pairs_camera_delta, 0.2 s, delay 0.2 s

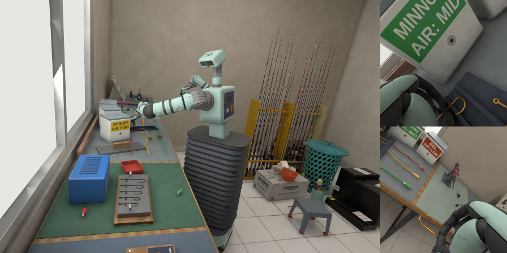R -62 -270 2115, -11 95 29, -99 -11 -1, 0, tips 15 33 90, 16 44 92, 5 38 54. L -455 20 1700, -12 95 29, 92 0 39, 5, tips 15 -26 90, 15 -52 92, 6 -36 62. Base. Camera 569, 12 -95 -29

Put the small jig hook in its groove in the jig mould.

R: position x=+0 y=+0 z=+0 grip=+1 thumb thumb_x=+1 thumb_y=+3 thumb_z=-1 index index_x=+0 index_y=-3 index_z=-1 middle middle_x=+0 middle_y=+0 middle_z=+0 | L: position x=-1 y=+0 z=-1 rotation rx=+0.1 ry=+0.0 rz=+0.0 grip=-5 thumb thumb_x=+0 thumb_y=-5 thumb_z=+0 index index_x=+0 index_y=+3 index_z=+0 middle middle_x=+0 middle_y=+0 middle_z=+0 | base forward=+0 left=+0 turn_left=+0.0
